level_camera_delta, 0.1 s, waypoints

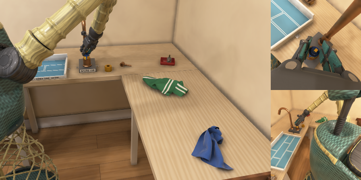R -331 604 1513, -44 75 50, 75 -1 66, 35. Base. Camera 1604, 1 52 86, 100 -3 0

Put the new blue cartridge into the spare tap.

R500502500500501499525 B501500501
